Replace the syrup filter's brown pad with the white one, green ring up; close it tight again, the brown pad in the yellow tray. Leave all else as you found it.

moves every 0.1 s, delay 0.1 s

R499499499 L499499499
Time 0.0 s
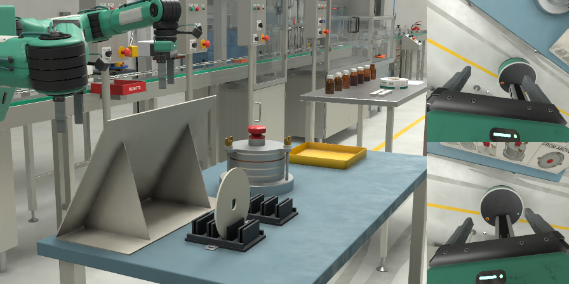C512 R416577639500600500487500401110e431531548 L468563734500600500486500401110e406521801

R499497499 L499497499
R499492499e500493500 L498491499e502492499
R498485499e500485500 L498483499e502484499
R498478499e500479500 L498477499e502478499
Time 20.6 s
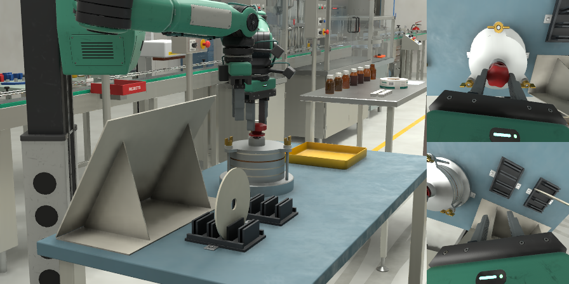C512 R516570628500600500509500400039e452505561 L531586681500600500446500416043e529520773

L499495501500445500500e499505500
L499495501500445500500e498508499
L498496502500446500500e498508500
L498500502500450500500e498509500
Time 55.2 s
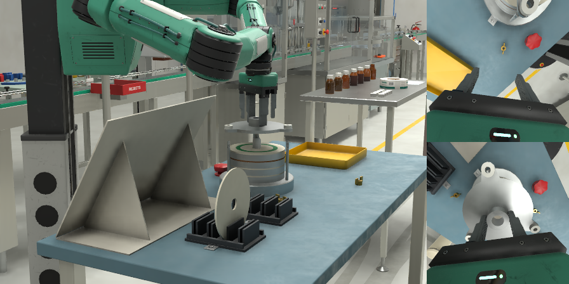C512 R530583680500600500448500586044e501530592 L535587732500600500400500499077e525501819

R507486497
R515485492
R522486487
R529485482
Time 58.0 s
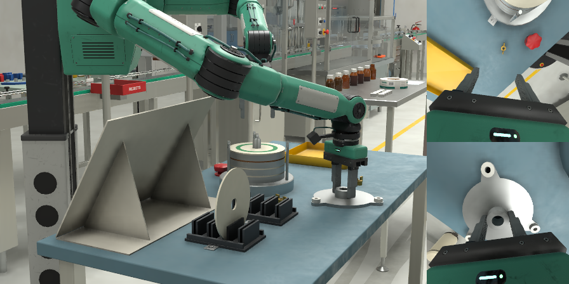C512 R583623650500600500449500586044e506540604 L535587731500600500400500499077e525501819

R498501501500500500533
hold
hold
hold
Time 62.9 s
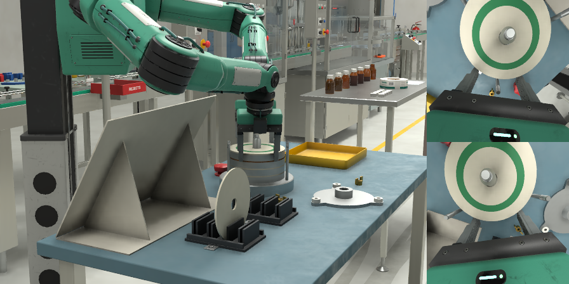C512 R530603663500598517600500500078e479534577 L531602699500598483400500500079e529518796

R500498510e511482500
R500498510504499499500e512480501
Re512481502
Re511484503
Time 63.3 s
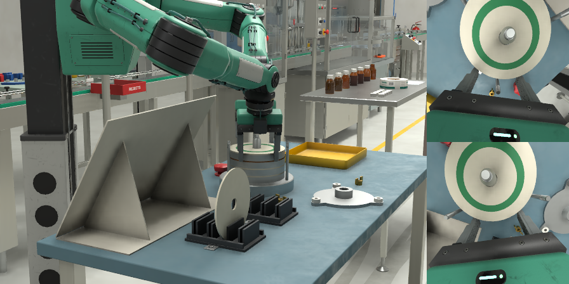C512 R530603663500598518600500500079e483525576 L531602699500598483400500500079e529518796

hold
Re505495502
hold
hold
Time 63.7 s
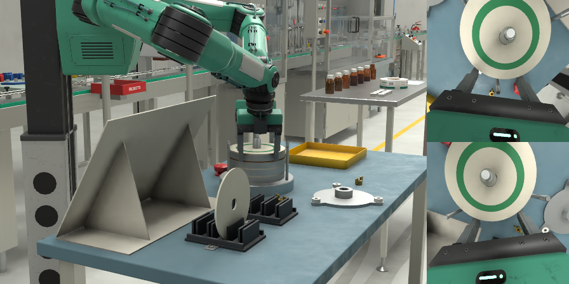C512 R530603663500598518600500500079e486519577 L531602699500598483400500500079e529518796

R500494510 L498494492
R500489510 L498490492
R499481510 L498482492
R499475511 L498475493e502487501
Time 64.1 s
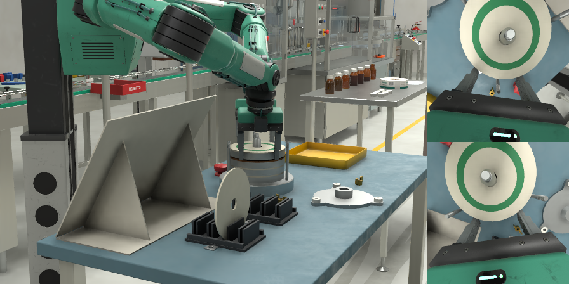C512 R530601663499598518600500501079e486519576 L532601699500599483400500500079e530517796

R499473511 L498472493
R499472510 L498471492
R499471510 L498471492
R500473511 L499472493
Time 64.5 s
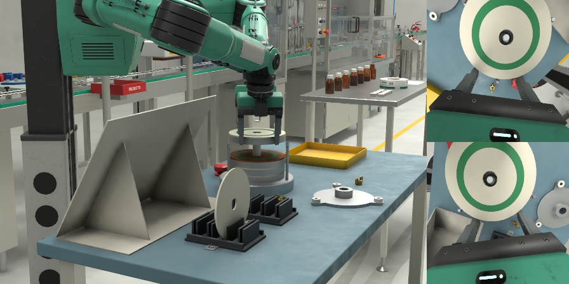C512 R530591663500598517600500501079e485515575 L532590699500599483400500500079e530511797

R504477513504499500500 L502476495496498500500
R509483515504497500500 L505482497495497500500
R519489520504494499500e520498514 L512489502495494500500
R530493526504491499500e529499521 L520493507496491500500
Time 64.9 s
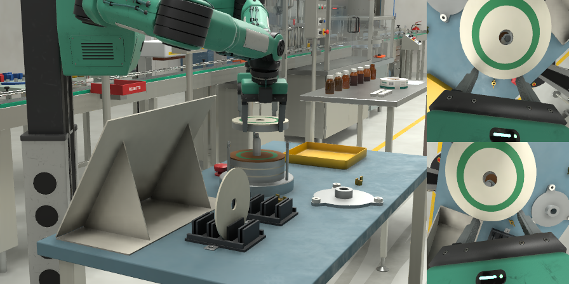C512 R535583665499598518600500505079e489512577 L535583701501598483400500495079e530507801

R539496531504489500500 L527495511496489500500
R544498534503487500500 L531497513496487499500
R547500535503486499500 L532500514496485499500
R545505535504485499500 L531504513496485499500e497505511
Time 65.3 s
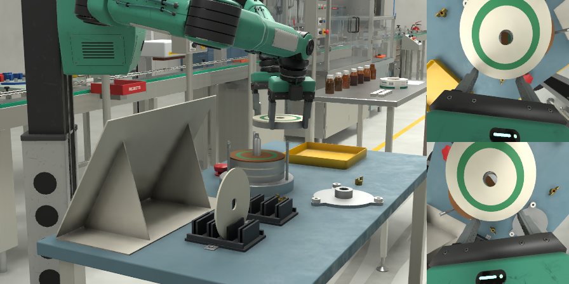C512 R553584673495598517598501522079e500513587 L546584708504599483402500479079e529507806

R539512533504485500500 L527510510496485498500e498508506
R533518530504486500500 L523516507496486498500e498513504
R527523527503487500500 L518521504496487498500e499516499
R523526525503487500500 L516524502497487498500
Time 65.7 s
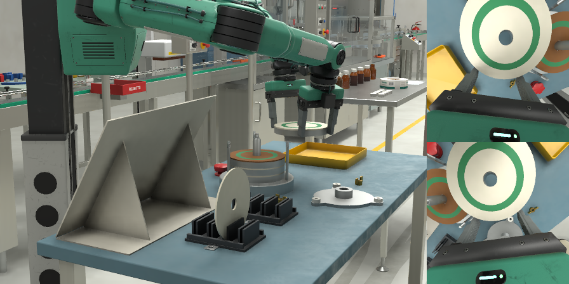C512 R571592683491598516591501542079e514518603 L557592715507598484409500458079e528510810

R518530524503488500500 L513527500497488498500
R516532523503489500500 L512529499497488498500
R515532522503488501500 L512529499496488498500
R514531522503489501500 L513529498496489498500e498520491
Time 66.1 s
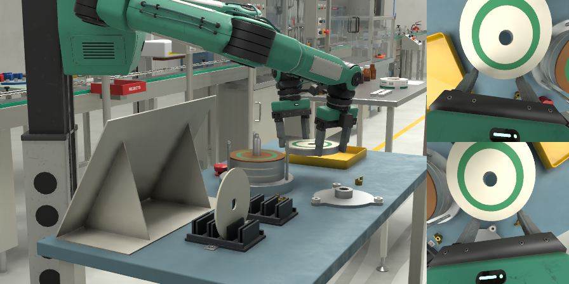C512 R582606689489598515581501558079e520525619 L562607718510598486419500442079e527518808

R511529521503490501500 L513526498497490498500
R509526519502491501500 L512522498498491497500
R503520516502493501500 L509516497497493497500
R498514513 L507510496497496497500
